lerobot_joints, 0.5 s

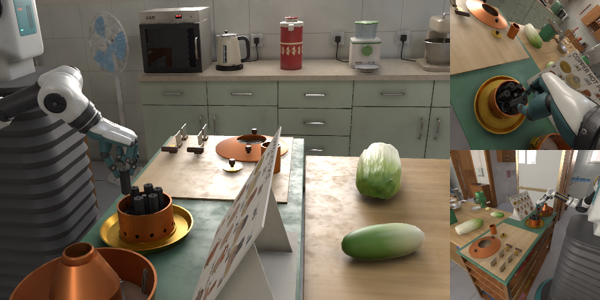R joints 13 40 100 56 -75 -23, 486 -373 169, 2 0 -100, 86 51 1, 6, tips 16 32 124, 16 62 125, 7 45 63, -11 43 56, -22 42 51. Torso joints 444. Base. Camera 891 -1245 567, -18 92 -36, 98 17 -4
{"j1.pos": 12.6, "j2.pos": 39.6, "j3.pos": 100.3, "j4.pos": 55.8, "j5.pos": -75.4, "j6.pos": -22.9, "grip.pos": 6, "thumb_x.pos": 15.9, "thumb_y.pos": 32.4, "thumb_z.pos": 124.1, "index_x.pos": 15.8, "index_y.pos": 62.4, "index_z.pos": 125.4, "middle_x.pos": 6.9, "middle_y.pos": 44.8, "middle_z.pos": 63.0, "ring_x.pos": -10.5, "ring_y.pos": 42.9, "ring_z.pos": 55.9, "little_x.pos": -22.2, "little_y.pos": 42.0, "little_z.pos": 50.5, "t1.pos": 443.9, "forward.pos": 0.0, "left.pos": 0.0, "turn_left.pos": 0.0}

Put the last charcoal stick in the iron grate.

{"j1.pos": 11.6, "j2.pos": 36.3, "j3.pos": 95.9, "j4.pos": 53.6, "j5.pos": -71.7, "j6.pos": -27.3, "grip.pos": 0, "thumb_x.pos": 20.2, "thumb_y.pos": 63.3, "thumb_z.pos": 110.1, "index_x.pos": 21.0, "index_y.pos": 32.0, "index_z.pos": 111.3, "middle_x.pos": 6.9, "middle_y.pos": 44.8, "middle_z.pos": 62.9, "ring_x.pos": -10.7, "ring_y.pos": 43.1, "ring_z.pos": 55.7, "little_x.pos": -21.6, "little_y.pos": 41.6, "little_z.pos": 50.7, "t1.pos": 443.9, "forward.pos": 0.0, "left.pos": 0.3, "turn_left.pos": 0.0}
